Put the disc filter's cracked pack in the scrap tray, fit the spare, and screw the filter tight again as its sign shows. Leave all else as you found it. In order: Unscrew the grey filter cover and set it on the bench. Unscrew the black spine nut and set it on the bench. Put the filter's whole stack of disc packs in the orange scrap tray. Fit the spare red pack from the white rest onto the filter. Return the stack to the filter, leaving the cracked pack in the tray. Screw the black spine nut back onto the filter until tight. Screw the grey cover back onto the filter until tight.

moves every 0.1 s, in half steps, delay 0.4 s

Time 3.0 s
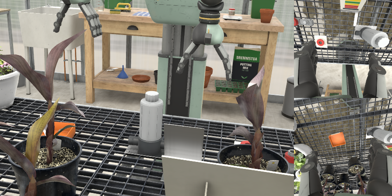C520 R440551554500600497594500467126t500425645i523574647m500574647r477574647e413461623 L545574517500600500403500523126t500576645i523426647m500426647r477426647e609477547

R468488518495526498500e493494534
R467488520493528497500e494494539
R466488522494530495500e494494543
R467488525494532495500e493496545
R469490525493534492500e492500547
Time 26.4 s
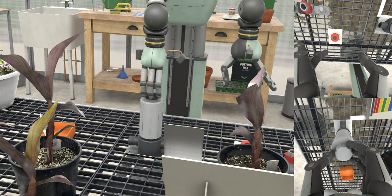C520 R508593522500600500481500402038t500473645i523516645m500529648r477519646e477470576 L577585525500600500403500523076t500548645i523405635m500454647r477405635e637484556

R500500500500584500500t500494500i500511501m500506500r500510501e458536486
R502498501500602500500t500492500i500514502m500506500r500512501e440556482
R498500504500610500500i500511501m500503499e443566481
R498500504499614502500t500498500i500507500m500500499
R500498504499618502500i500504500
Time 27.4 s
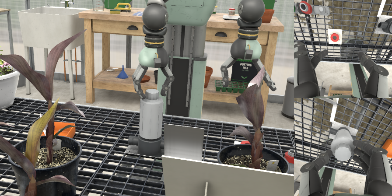C520 R507593522500600500400501502053t500464645i523533646m500535646r477533647e460486571 L577585525500600500403500523076t500548645i523405635m500454647r477405635e637484556

R498498504499614502500
R501498503499618502500
R501498503500618500500e497522497
R497498501500618500500e501510498
R498498504500616500500e505502498
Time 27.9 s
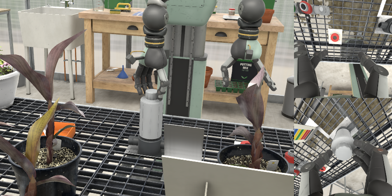C520 R507593522501600500457500590052t500464645i523534646m500534647r477534647e457494570 L577585525500600500403500523076t500548645i523405635m500454647r477405635e637484556

R500500504500618500500e503504499
R499498502500614500500e503504499
R499498502500616500500e503502499
R498498504500618500500e503500499
R498498504500616500500e503504499
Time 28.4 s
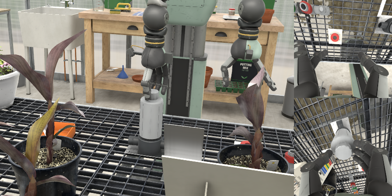C520 R507593522500600500561500579052t500464645i523534646m500534647r477534647e456497570 L577585525500600500403500523076t500548645i523405635m500454647r477405635e637484556

R498498504500618500500e503502499
R498498504500616500500e505502498
R499498502500618500500e505502498
R499500502500618500500e503504499
R498500504500616500500e503502499
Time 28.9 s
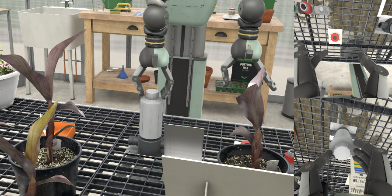C520 R507593522500600500598500482052t500464645i523534646m500534647r477534647e456497570 L577585525500600500403500523076t500548645i523405635m500454647r477405635e637484556

R498498504500618500500
R499496502500612500500e496518498
R497500503500592500500
R498500504500568500500e501512498
R501498503500554500500e495534498
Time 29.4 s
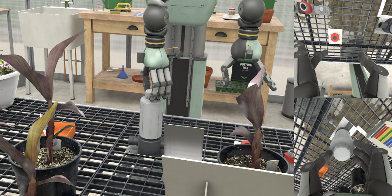C520 R508593522500600500518500402052t500464645i523534646m500534647r477534647e456498570 L577585525500600500403500523076t500548645i523405635m500454647r477405635e637484556

R499496502500532500500
Re501520498
hold
hold
hold
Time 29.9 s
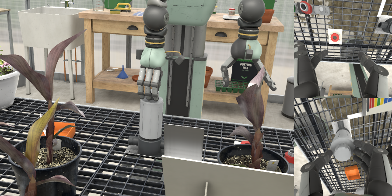C520 R508593522501600500459500409052t500464645i523534646m500534647r477534647e454504569 L577585525500600500403500523076t500548645i523405635m500454647r477405635e637484556

hold
hold
R497498503
hold
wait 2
Rt500503500i500497500m500497500r500497500
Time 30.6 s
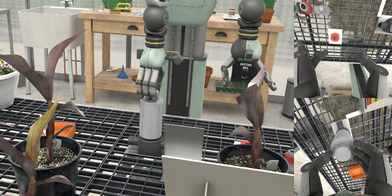C520 R507593522500600500458500409052t500464645i523534646m500534647r477534647e454505569 L577585525500600500403500523076t500548645i523405635m500454647r477405635e637484556

Rt500507500i500493500m500493500r500493500
R498500504500498500500t500510500i500490500m500490500r500490500
Rt500512500i500489500m500489500r500489500
R500498504t500502500i500499500m500499500r500499500
R498498504498496499500t500506498i500500499m500498499r500500499e504490500
R498500504498484499500t500511496i500499499m500494498r500498499e502480501
R498498504500468500500t500513496i500496499m500492498r500496499e506474501
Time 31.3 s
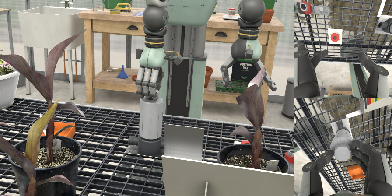C520 R507593522500600500458500409039t500470645i523526646m500527647r477526647e454505569 L577585525500600500403500523076t500548645i523405635m500454647r477405635e637484556

R497496503500442500500t500514496i500494499m500489498r500493499
R497496503500416500500t500514496i500495499m500488497e508476501
R496496500500398500500i500496499r500496499
R496496500500388500500t500514496m500486497r500497499
R496496500499386497500e513472501
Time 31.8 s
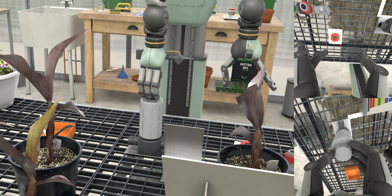C520 R507593522500600500483500402037t500474644i523521645m500528647r477521646e455500570 L577585525500600500403500523076t500548645i523405635m500454647r477405635e637484556

R496496498499388497500i500499500
R496496498498386499500
R496496498500382500500
R499496497500382500500
R499496497498382499500
